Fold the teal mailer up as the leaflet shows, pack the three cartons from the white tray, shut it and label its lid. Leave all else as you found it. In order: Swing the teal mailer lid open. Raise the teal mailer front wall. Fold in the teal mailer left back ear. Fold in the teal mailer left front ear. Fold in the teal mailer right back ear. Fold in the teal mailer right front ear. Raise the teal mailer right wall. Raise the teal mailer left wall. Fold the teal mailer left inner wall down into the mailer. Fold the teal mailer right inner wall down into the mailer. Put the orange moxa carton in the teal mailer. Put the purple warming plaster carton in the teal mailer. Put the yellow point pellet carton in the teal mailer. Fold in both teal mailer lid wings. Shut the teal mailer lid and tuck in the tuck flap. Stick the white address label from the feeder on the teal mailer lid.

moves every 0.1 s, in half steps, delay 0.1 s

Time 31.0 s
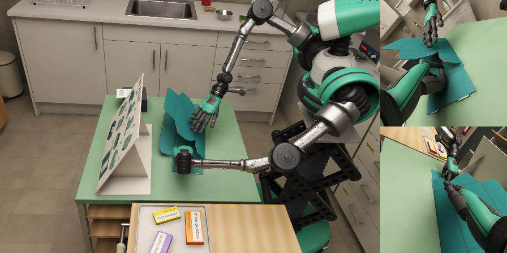C536 R538704531496600492446491416029t555604574i527642599m504653602r483641601l460623585e584599603 L516722484500596529500529404000t533422595i529390621m505460564r490462558l478462555e592667443

Li500517504
Rr498501499
hold
Rr498501499
hold
Rr499501499
Rr499501499
R503500501r499502499
R528486506494500502500r499502499
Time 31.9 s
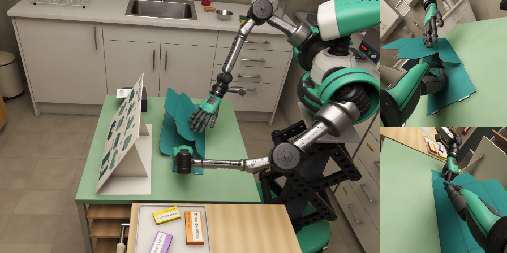C536 R538704531496600492446492416029t555604574i527642599m504653602r482644598l460623585e584599603 L516722484500596529500529404000t533422595i529390621m505460564r490462558l478462555e592667443

R549472510490498506500r499502498 L502520495
R542478507491498506500
R516492502r500501498
Rr501500499
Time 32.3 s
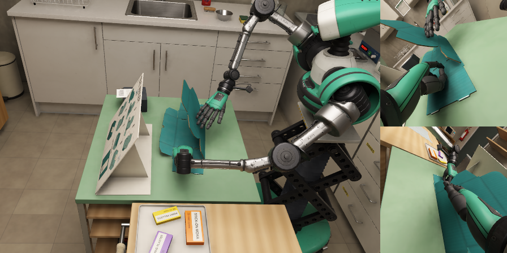C536 R544700532493599488447486416029t555604574i527642599m504653602r481646596l461623585e588596610 L516722484500596529500529404000t533422595i529390621m505460564r490462558l478462555e592667443

hold
Rr500501498
Rr500501498l499500501
Rr500501498 Li499516505
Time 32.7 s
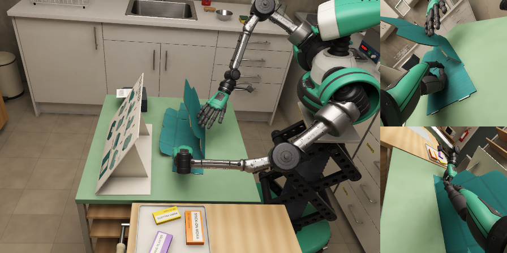C536 R545700532493599487447486416029t555604574i527642599m504653602r482644599l461623585e588596610 L516722484500596529500529404000t533422595i529390621m505460564r490462558l478462555e592667443

Rr500502497
Rl499500499
R497504499r500503497l499500500
hold
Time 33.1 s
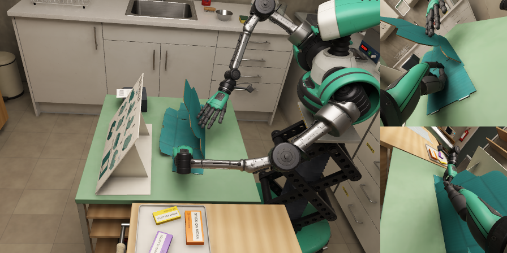C536 R545700532493599487447486416029t555604574i527642599m504653602r483642601l460623586e588596610 L516722484500596529500529404000t533422595i529390621m505460564r490462558l478462555e592667443

R497504499r500503496
Rr500502497
Rr500500499l500501499
R499502498r500499501 Li499517504
